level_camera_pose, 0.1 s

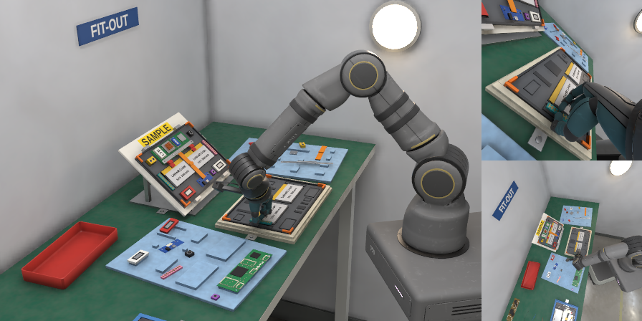R 27 741 1286, -6 100 3, 48 0 88, 1, tips 15 29 90, 16 47 92, 6 38 53. Base. Camera 764, -1 41 91, 100 3 0
R507685571494600503548500588001t500500500i500500500m500500500 B500500500

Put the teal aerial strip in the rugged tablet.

R507686571494600503549500587000t500505498i500496498m500500501
